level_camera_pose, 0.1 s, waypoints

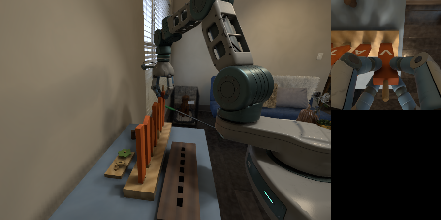R -8 202 782, 1 100 -1, 80 0 60, 25, tips 0 -22 158, 22 0 158, 0 22 158, -22 0 158. Base. Camera 405, 1 34 94, 100 -1 0
R498551446501600499580500560025t500500500i500500500m500500500r500500500 B500500500

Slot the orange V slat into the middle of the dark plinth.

R498552445500600500579500561000t500517491i474500485m500474485r526500485
